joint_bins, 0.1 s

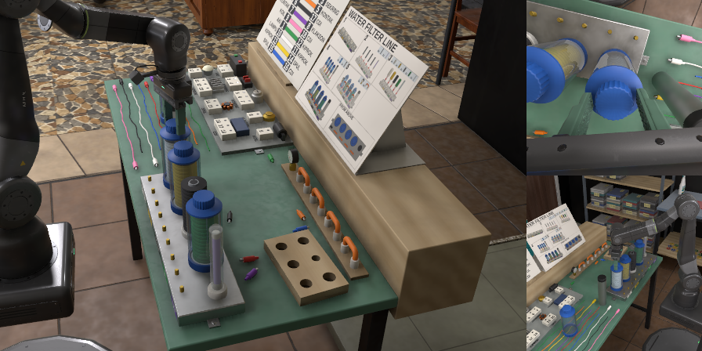R joints -33 20 90 0 71 -168, 445 177 206, 0 -1 -100, -36 93 0, 53. Torso joints 395. Base. Camera 330 -1165 957, 21 80 -56, 97 -23 2

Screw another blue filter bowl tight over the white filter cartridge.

128 127 129 128 126 127 90 128 128 128 128
